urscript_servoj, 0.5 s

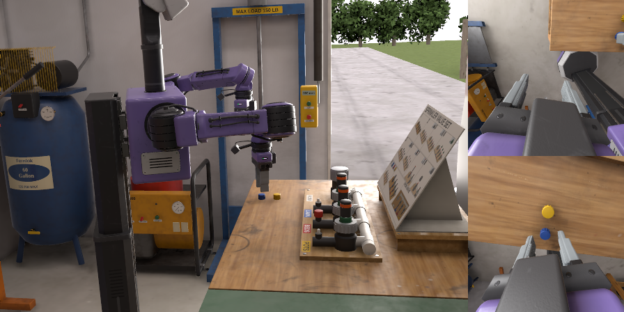R joints 93 13 77 104 -62 -93 118, 388 41 41, 0 0 -100, 0 -100 0, 48. L joints 133 80 61 126 -37 -118 56, 390 310 186, 0 0 -100, -49 -87 0, 69. Torso joints 750. Base. Camera -6 -1608 553, 17 96 -23, 98 -19 -4
servoj([1.6310, 0.2343, 1.3508, 1.8114, -1.0763, -1.6241, 2.0532]) # right
rq_move(126) # right
servoj([2.3187, 1.3933, 1.0587, 2.2062, -0.6376, -2.0653, 0.9793]) # left
rq_move(68) # left
set_torso([0.750])
set_base([0.000, 0.000, 0.0000])

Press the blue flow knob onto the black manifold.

servoj([1.6132, 0.2228, 1.3343, 1.8072, -1.1099, -1.5976, 2.0540]) # right
set_base([0.000, 0.000, 0.0002])
